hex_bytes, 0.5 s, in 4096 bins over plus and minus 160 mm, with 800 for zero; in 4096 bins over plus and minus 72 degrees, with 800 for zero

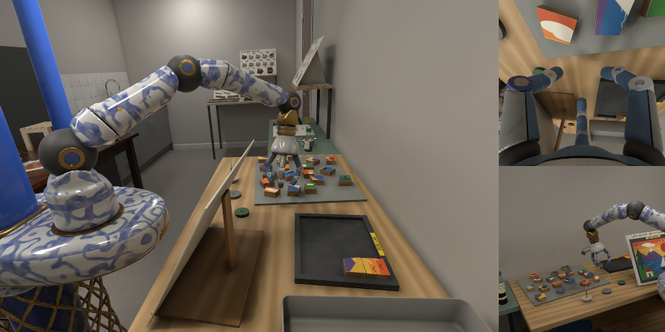R 85 355 787, -13 97 -22, 76 -4 -65, 65, tips 0 -41 147, 35 20 147, -35 20 147. Base. Camera 448, -2 35 94, 100 6 0

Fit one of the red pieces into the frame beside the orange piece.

A4F3CF78189A7D7BCC8AC800800800800800800800800800800800800
